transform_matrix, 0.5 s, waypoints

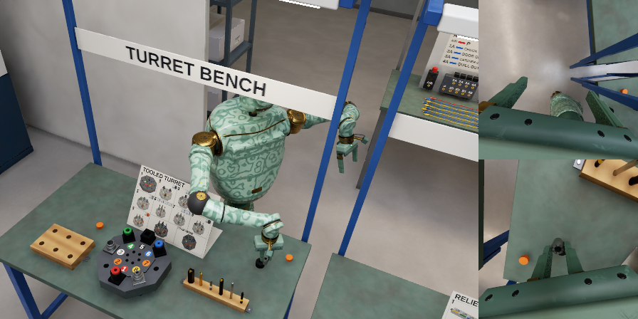R 494 -170 135, 0 -1 -100, -36 -93 1, 24. L 338 368 330, 31 11 -94, 30 -95 -1, 110. Base. Camera 1318 -885 1511, -65 43 -63, 50 86 7
right matrix: 0.932 -0.361 0.002 0.494 -0.361 -0.932 -0.006 -0.170 0.004 0.005 -1.000 0.135; gripper: 0.024
left matrix: 0.903 0.299 0.310 0.338 0.279 -0.954 0.107 0.368 0.327 -0.010 -0.945 0.330; gripper: 0.110
base: 0.000 0.000 0.000

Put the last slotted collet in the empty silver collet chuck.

right matrix: 0.932 -0.361 0.002 0.389 -0.361 -0.932 -0.006 -0.324 0.004 0.005 -1.000 0.164; gripper: 0.014
left matrix: 0.903 0.299 0.309 0.338 0.279 -0.954 0.108 0.368 0.327 -0.011 -0.945 0.330
